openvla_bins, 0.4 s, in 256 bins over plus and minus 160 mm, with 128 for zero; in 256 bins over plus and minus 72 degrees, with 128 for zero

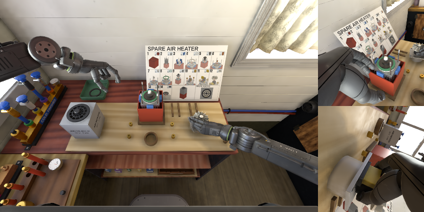R 196 72 648, -19 -45 87, -98 17 -13, 36, tips 16 17 106, 19 65 108, 3 66 106, -11 92 101, -24 87 86. L -174 -78 502, 42 75 51, -57 65 -50, 44, tips 12 -11 105, 20 -68 105, 6 -67 105, -9 -33 56, -18 -33 50. Base. Head 0 53. Camera 1431, 0 -61 -80

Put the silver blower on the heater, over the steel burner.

128 128 128 128 128 128 60 128 140 123 128 123 126 129 123 126 128 128 128 128 128 128 128 128 128 128 128 128 139 128 128 128 128 128 128 128 128 128 128 128 128 128 128 128 128 128 128 128 128
